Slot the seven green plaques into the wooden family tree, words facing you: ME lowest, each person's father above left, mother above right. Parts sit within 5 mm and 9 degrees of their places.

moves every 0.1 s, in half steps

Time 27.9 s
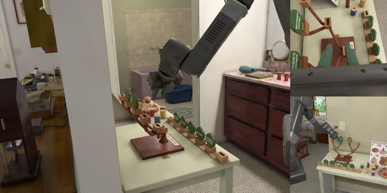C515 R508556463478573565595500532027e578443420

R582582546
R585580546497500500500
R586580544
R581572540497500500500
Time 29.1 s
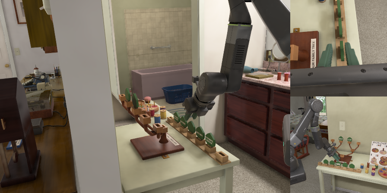C515 R541587481478575562595500533027e571453447

R503506500
R507516501
R510530503500502500500
R509538502
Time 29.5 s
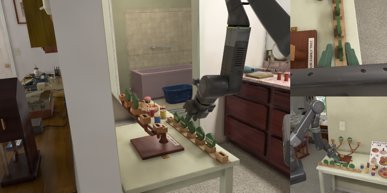C515 R542590481479575562595500532027e568457449

R504534501
R503522500500500500473
R503510500
hold
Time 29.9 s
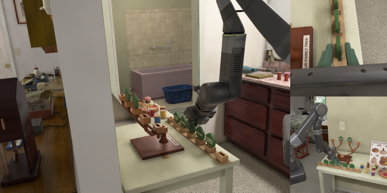C515 R543596481479575562595500532027e564462452

hold
hold
hold
R501496498
R501482498
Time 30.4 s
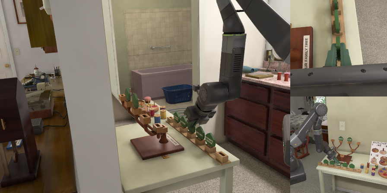C515 R543596482479575562595500532007e565461452

R498464499
R477442491
R449428483
R420428471
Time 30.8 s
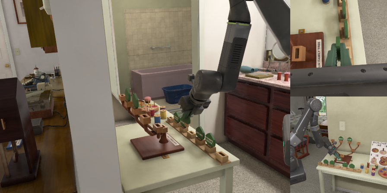C515 R537585480479575562595500532007e571452443

R405438466
R421460469
R450480481
R477494493
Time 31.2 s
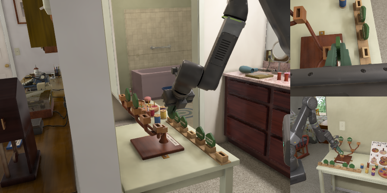C515 R520575474479575562595500532007e571450431

hold
hold
hold
R490500497502500501500
R478502492
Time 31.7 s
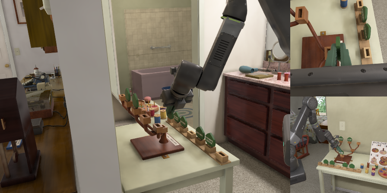C515 R519576473479575562595500532007e570450430

R472504489
R472506489
R477506493
R485508495
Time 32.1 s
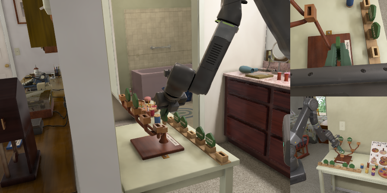C515 R513577471479575563595500532007e566453428

R494508498
R501510498
R503512500
R503514500
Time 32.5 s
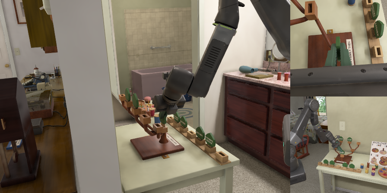C515 R512579471479575563595500532007e564455428

R502516501
R502516501
hold
hold
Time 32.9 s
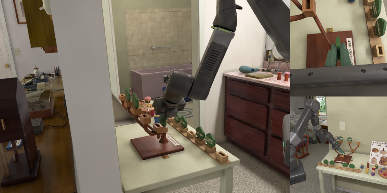C515 R512582471479575563595500532007e563457429

R502502501
hold
R502498501
hold
hold
hold
R503498500500500500520
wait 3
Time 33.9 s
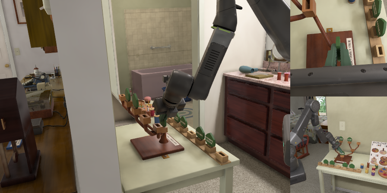C515 R512582471479575563595500532007e563457429

hold
hold
hold
R500488500
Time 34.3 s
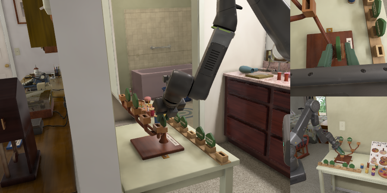C515 R512582471479575563595500532027e563456429

R503474500
R514460496491500498500
R529454491482500493500
R554466483469500490500
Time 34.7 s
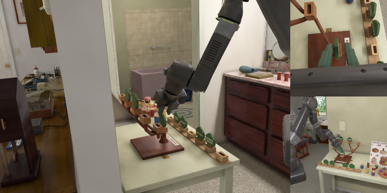C515 R515575470481579558595500532027e570450427

R579490475458500485500
R590512477452502483500
R589530479450502481500
R584542482450500484500
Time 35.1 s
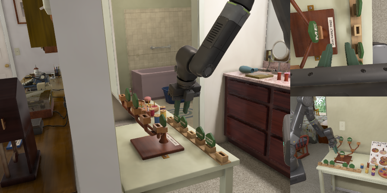C515 R532576466491596528595500531027e580443428

R580550487455500485500
R566546493464500487500
R544534498477500491500
R525520498488500495500
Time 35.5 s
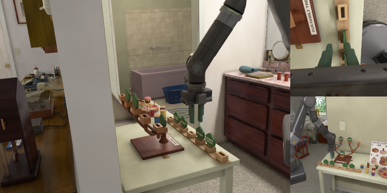C515 R545586464499600502595500532027e579445436

R514510499
hold
hold
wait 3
R501498498
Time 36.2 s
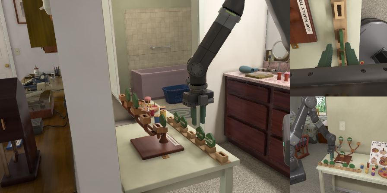C515 R547587464500600500595500532027e578445437

R500500497
hold
hold
hold
R506504502
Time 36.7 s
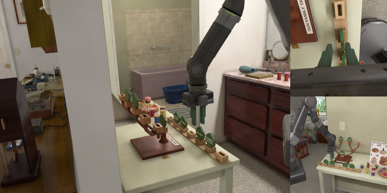C515 R546587464500600500595500532027e578446437

R510514503
R512528502
R512538502
R509534502
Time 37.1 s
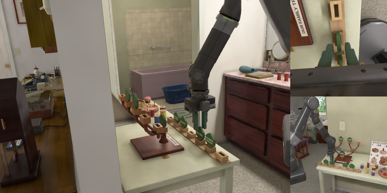C515 R548593464500600500595500532027e574449439

R504522501500500500473
hold
R501502498
hold
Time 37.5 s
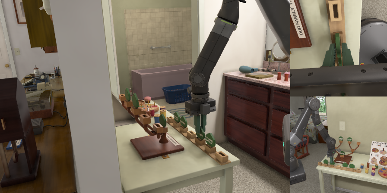C515 R549596464500600500595500532008e572451440

hold
hold
R500496500
R500482500
R499466502500502500500
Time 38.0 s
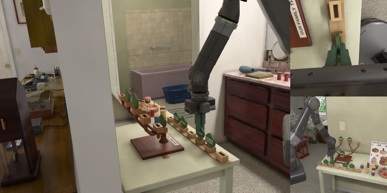C515 R549594464500600500595500532007e573450439

R486448507499514502500
R470438514499530502500
R455440519500554500500
R446448523500576500500
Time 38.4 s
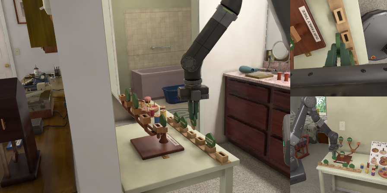C515 R541581468500600500600500502007e580445438

R446458523500586500500
R449464523500588500500
R451468521500588500500
R453472521500590500500
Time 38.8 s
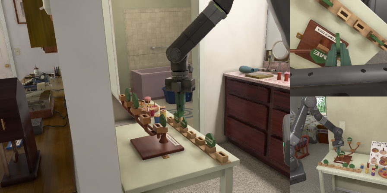C515 R529574473500600500580500440007e580445438

R453474521500590500500
R453476521500590500500
R455476519500590500500
R455478519500590500500
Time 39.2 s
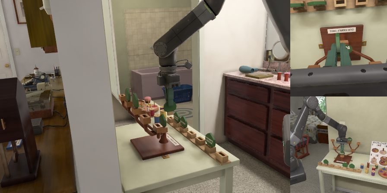C515 R520569476500600500533500406007e577447440

R453480521500590500500
R452482522500590500500
R449482523502590501500
R446482523502590501500
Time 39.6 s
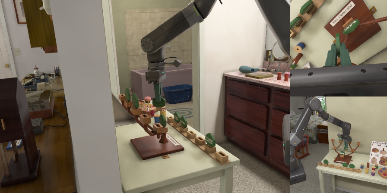C515 R510565481500600500467500405007e572451442

R445486524500590500500
R441488526500588500500
R440490525502580501500
R442494524502570501500
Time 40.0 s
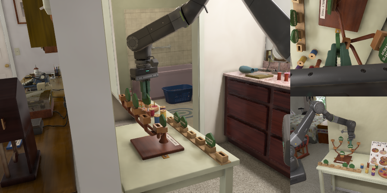C515 R495563487501600500414501449007e565458445

R455498519500552503500
R470502514499532502500
R488500505500514500500
hold
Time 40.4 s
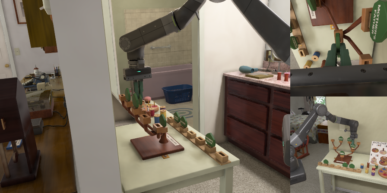C515 R489563490501600500405500468007e560463447

hold
hold
R500506500
R500512500502500501500
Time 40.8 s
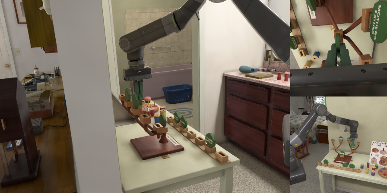C515 R489564490500600500405500468007e560464447

R500518500
R503518500
R503520500
R503522500
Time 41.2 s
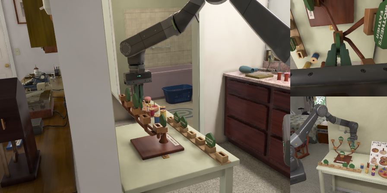C515 R489569490500600500405500468007e559465447

R502512501
hold
hold
R501498498
hold
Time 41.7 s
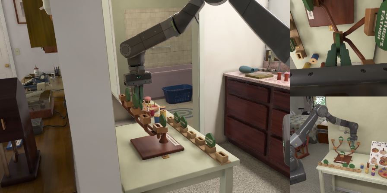C515 R489569490500600500405500468007e558466447

hold
hold
R502498501500500500520
hold
hold
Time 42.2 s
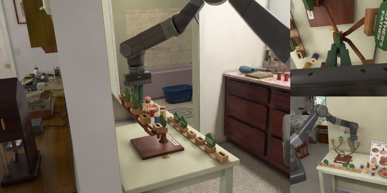C515 R489569490500600500405500468007e558466447

hold
hold
hold
R501494498
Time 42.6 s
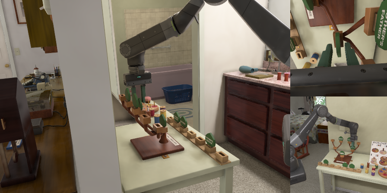C515 R489569490500600500405500468027e558466447

R501482498
R507468501
R516456506
R533462517
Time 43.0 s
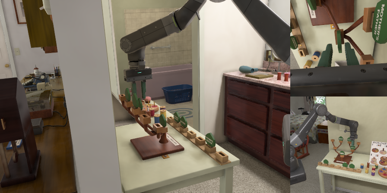C515 R490564490500600501405500468027e561463447

R555490531
R574522542
R588548548
R593562551
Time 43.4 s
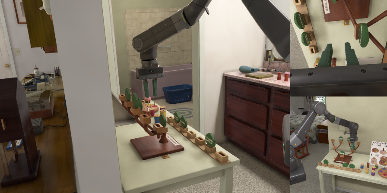C515 R505566499500600500405500468027e567458451

R593570551
R589570547500500500500
R581564543
R567552536500500500500
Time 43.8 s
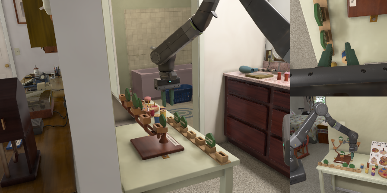C515 R521580508500600500405500468027e571460460

R547536525
R528520513
R512506505
hold
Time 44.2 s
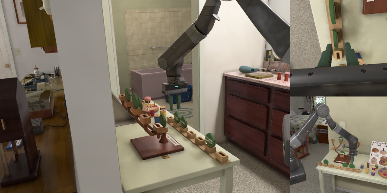C515 R530587513500600500405500468027e572461464

hold
hold
hold
R500498497
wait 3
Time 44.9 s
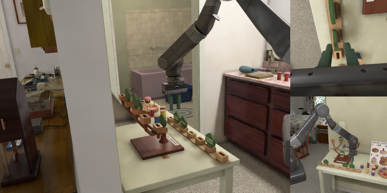C515 R530587513500600500405500468027e572461464

R504504501
R509514502
R510530501
R509538502
